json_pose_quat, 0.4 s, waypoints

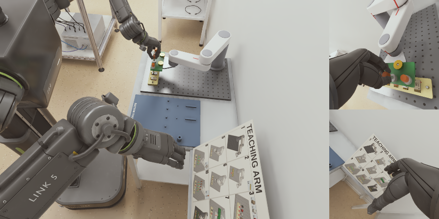R 444 -301 355, 0 0 -100, 100 0 0, 81, tips 13 -10 103, 18 89 104, 3 90 105, -11 90 102, -24 88 86. L 446 282 141, 0 0 -100, -86 -51 0, 6, tips 13 -30 104, 21 -47 105, 5 -49 105, -8 -35 47, -18 -35 42. Base. Camera 439 -487 807, 5 57 -82, 100 -5 2
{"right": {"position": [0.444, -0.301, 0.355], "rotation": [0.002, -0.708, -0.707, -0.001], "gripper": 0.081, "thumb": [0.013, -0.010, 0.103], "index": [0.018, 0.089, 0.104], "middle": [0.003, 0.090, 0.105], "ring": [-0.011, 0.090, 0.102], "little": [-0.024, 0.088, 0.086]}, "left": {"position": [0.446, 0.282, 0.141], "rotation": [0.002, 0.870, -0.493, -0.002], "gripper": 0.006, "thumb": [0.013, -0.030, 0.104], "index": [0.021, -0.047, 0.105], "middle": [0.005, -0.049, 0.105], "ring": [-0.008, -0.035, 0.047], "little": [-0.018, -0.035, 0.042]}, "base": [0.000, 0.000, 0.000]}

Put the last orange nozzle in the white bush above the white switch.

{"left": {"position": [0.445, 0.282, 0.124], "rotation": [0.003, 0.873, -0.487, 0.002], "gripper": 0.000, "thumb": [0.013, -0.031, 0.104], "index": [0.020, -0.046, 0.105], "middle": [0.005, -0.049, 0.104], "ring": [-0.008, -0.036, 0.047]}}
